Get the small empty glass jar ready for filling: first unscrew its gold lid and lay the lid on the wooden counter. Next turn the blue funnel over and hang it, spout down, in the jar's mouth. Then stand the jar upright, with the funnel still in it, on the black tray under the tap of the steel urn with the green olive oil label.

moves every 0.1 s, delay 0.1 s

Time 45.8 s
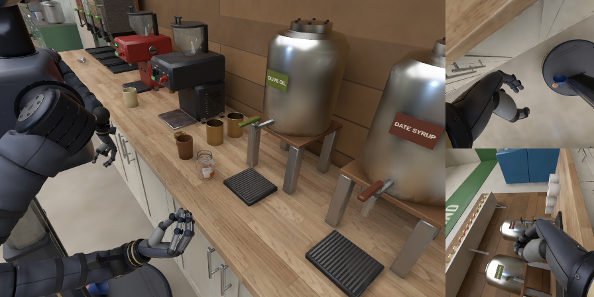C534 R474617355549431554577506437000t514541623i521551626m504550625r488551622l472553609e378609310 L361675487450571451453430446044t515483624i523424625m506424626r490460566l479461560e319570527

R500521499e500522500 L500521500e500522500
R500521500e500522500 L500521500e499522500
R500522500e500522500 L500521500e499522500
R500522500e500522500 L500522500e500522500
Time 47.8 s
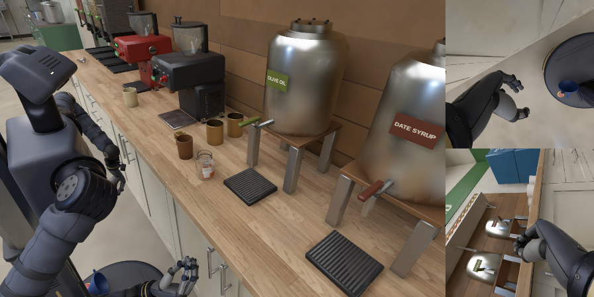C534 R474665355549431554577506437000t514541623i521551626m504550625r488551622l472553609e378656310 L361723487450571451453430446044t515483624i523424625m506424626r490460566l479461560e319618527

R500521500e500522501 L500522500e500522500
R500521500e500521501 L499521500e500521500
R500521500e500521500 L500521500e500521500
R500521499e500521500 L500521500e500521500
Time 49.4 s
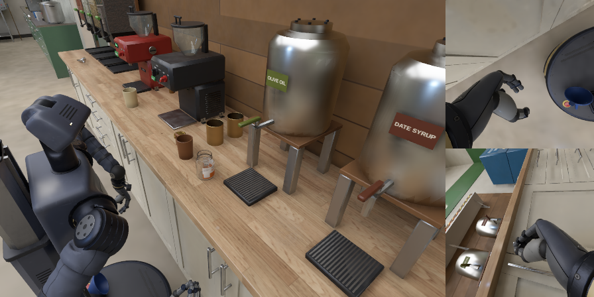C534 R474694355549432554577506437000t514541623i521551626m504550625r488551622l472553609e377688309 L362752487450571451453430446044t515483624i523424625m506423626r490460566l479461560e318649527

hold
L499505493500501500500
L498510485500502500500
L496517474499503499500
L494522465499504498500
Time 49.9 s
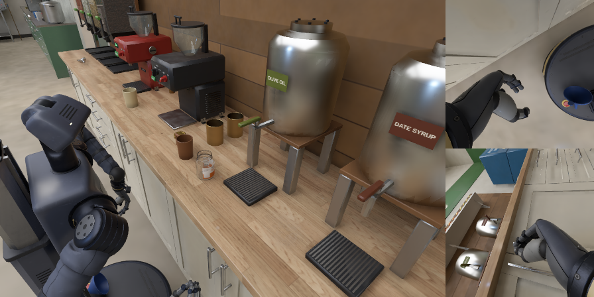C534 R474694355549431554577506437000t514541623i521551626m504550625r488551622l472553609e377688309 L361754484449571452452430447044t515483624i523424625m506424626r490460566l479461560e320651528

L493524461499505498500
L493525459499505497500
L493525460499506496500
L493524460498507495500
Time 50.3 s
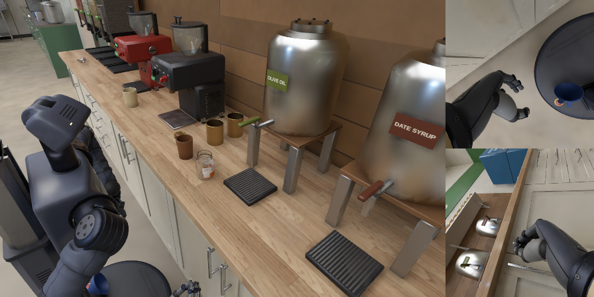C534 R474694355549432554577506437000t514541623i521551626m504550625r488551622l472553609e377688309 L358764467448572454446431452044t515483624i523424625m506424626r490460566l479461560e329663528

L493523460498508495500
L492523461499509494500e514535486
L492523460499510492500e511535482
L492523459499510491500e507535478
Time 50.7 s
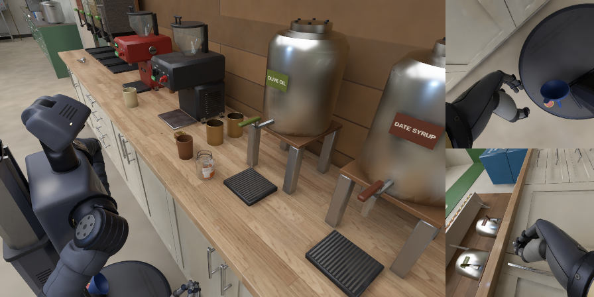C534 R474694355549432554577506437000t514541623i521551626m504550625r488551622l472553609e377688309 L354775450448575459436434461044t515483624i523424625m506424626r490460566l479461560e336679523

L491523459500512489500e504535475
L490522460500512489500e502533473
L492517468500510491500e501525478
L495511479500507494500
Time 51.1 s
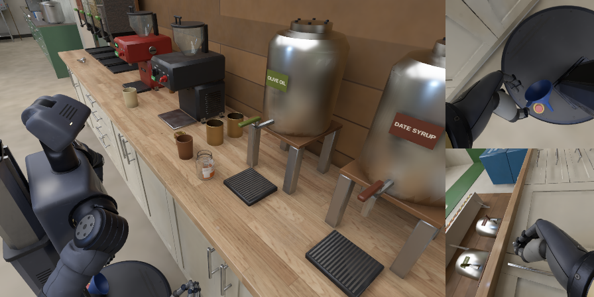C534 R474694355549431554577506437000t514541623i521551626m504550625r488551622l472553609e377688309 L350785433453582467421445474044t515483624i523424625m506424626r490460566l479461560e338694512

L498505491500503497500
L500501498
hold
hold
L498503499t500496500i500504500m500505500
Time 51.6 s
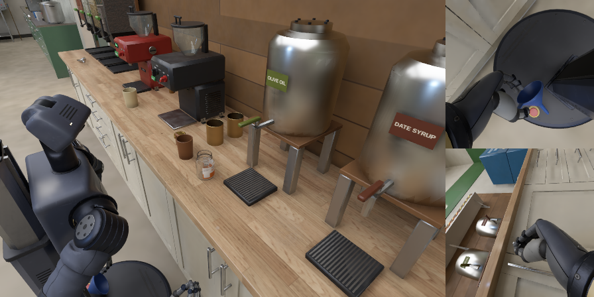C534 R474694355549431554577506437000t514541623i521551626m504550625r488551622l472553609e377688309 L349788427456585470416449479044t515483624i523424625m506424626r490460566l479461560e338698508

L496507498t500495500i500505500
L494512496t500495500i500505500m500505500
L492516494t500495500i500505500m500506500
L491517493t500496500i500505500m500505500
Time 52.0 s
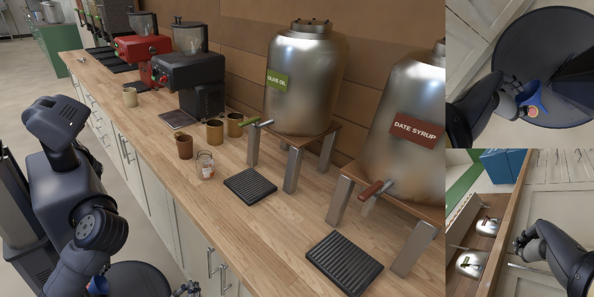C534 R474694355549431554577506437000t514541623i521551626m504550625r488551622l472553609e377688309 L347792426456585469416449479034t515478625i523429625m506429626r490460566l479461560e337700506

L491517494t500496500i500505500m500506500
L493515494t500495500i500505500m500506500e501507491
L494512496t500495500i500505500m500506500e502506492
L496508497t500495500i500505500m500506500e501504495
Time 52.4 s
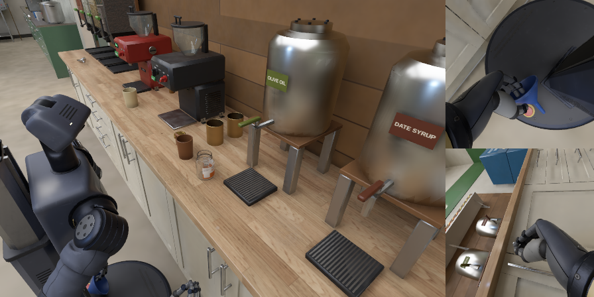C534 R474694355549431554577506437000t514541623i521551626m504550625r488551622l472553609e377688309 L344799423456584469416449479022t515473625i523435626m506436626r490460566l479461560e337703502

L497504498t500495500i500505500m500506500
Lt500495500i500506500m500506500
Lt500495500i500506500m500506500
Lt500495500i500506500m500506500
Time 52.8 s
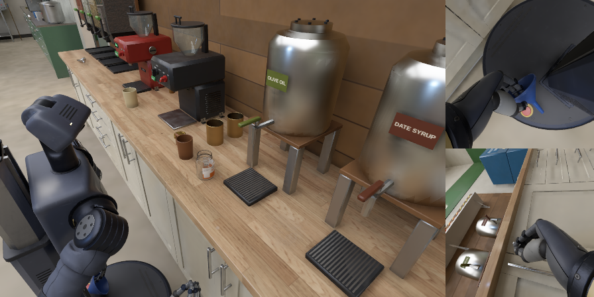C534 R474694355549431554577506437000t514541623i521551626m504550625r488551622l472553609e377688309 L343801422456584469416449479009t515467625i524442626m506444626r490460566l479461560e337705500

Lt500495500i500506500m500505500
Lt499495500i500505500
Lt500494498i499504499m500504498
Lt502481492i498509495m499509494r500500498l500500498
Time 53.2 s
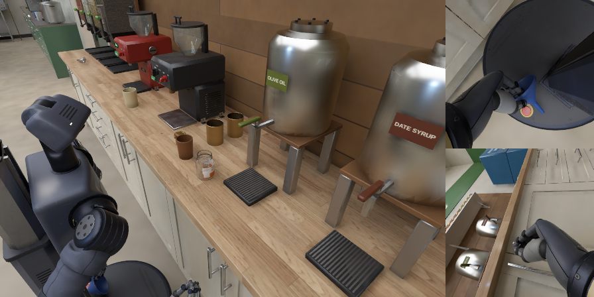C534 R474694355549431554577506437000t514541623i521551626m504550625r488551622l472553609e377688309 L343801422456585469416449479001t515464625i524447626m506448626r490460566l479461560e337705500

Lt504469484i496515492m498515490r500500497
Lt504466482i496516492m498516490l501500497
Lt504467483r500500497
Lr500500497l501499497
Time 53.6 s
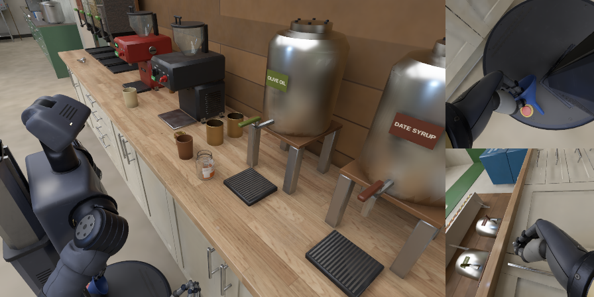C534 R474694355549431554577506437000t514541623i521551626m504550625r488551622l472553609e377688309 L343801422456585470416449479000t515461624i523448625m507449625r490460563l479461557e337705500

hold
Lr500500497l500500498
Ll500500498
Rt501502500r500501500l500501500 Lr500499497l500500498
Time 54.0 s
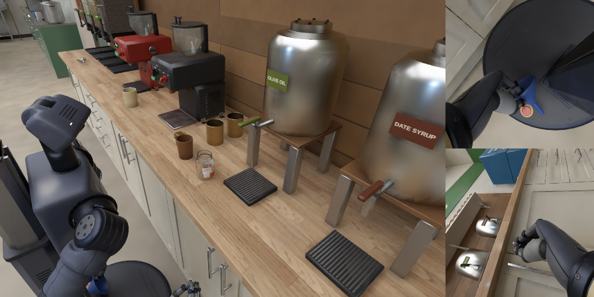C534 R474694355549431554577506437000t514541623i521551626m504550625r488551622l472553609e377688309 L343801422456585469416449479000t515461624i522448625m506449625r490460560l479460554e337705500

Rt500489503i500511503m499513504r499514504l497512502 L500498501
Rt500465504i501534504m499538505r498535505l496529502 L500494501i497516492r500499498l500499498
Rt501451500i500551499m500550501r499546501l497544495 L500486501
Rt501458496r501536498l501534493 L500479502
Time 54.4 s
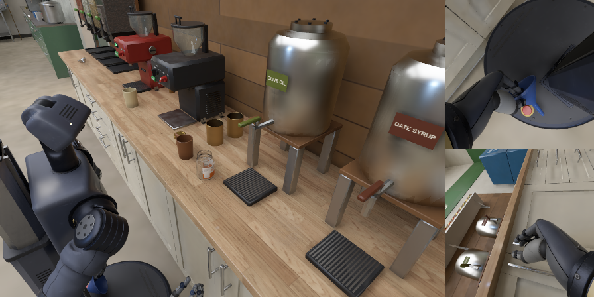C534 R474694355549431554577506437037t514521628i522572629m503574630r486574627l468573612e377688309 L343799423456585470416449479000t515461624i524448625m506449625r490459557l478459552e337704501

Ri499525495r502519497l503519494 L500475505i495515493r499499499l500499499
Rm500510497r501512497l504508496 L501473509500500498500e483484512
Rl503505498 L502474516502500494500
Rm500504499l501505497 L503477523503500490500r500498499
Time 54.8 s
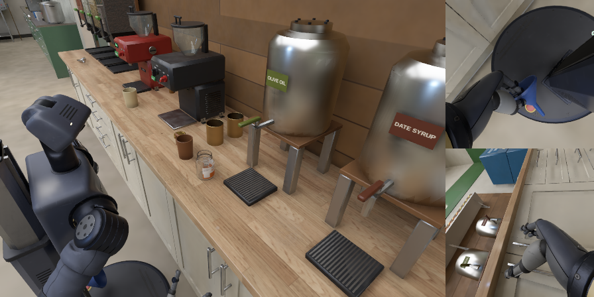C534 R474694355549431554577506437096t515489623i521604625m504604626r487604623l472601604e377688309 L343788426458586470415451479000t515461624i523448625m506449625r490458556l478458551e332699506

L505481530504501485500
L507485535505502481500
L507486536504502480500
L506486537503503480500
